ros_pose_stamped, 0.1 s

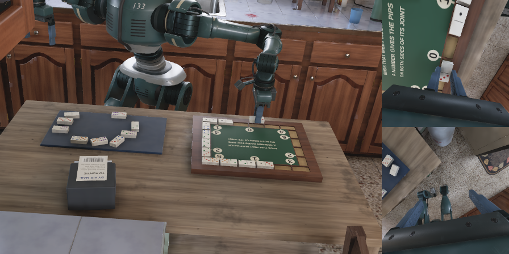R 364 -203 1063, 0 0 -100, 0 -100 0, 110. L 163 584 902, -8 -4 -100, -87 -48 9, 24. Base. Camera 1523 1001 1647, -78 -38 -50, -48 88 7
right_pose: {position: {x: 0.3639, y: -0.2028, z: 1.0625}, orientation: {x: -1.000, y: 0.000, z: 0.000, w: 0.000}}
right_gripper: {position: 0.1100}
left_pose: {position: {x: 0.1633, y: 0.5845, z: 0.9018}, orientation: {x: 0.859, y: -0.510, z: -0.024, w: 0.037}}
left_gripper: {position: 0.0239}
base: {forward: 0.0000, left: 0.0000, turn_left: 0.000}

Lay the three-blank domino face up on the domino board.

right_pose: {position: {x: 0.3639, y: -0.2027, z: 1.0624}, orientation: {x: -1.000, y: 0.000, z: 0.000, w: 0.000}}
left_pose: {position: {x: 0.1627, y: 0.5846, z: 0.8994}, orientation: {x: 0.859, y: -0.510, z: -0.026, w: 0.036}}
left_gripper: {position: 0.0149}
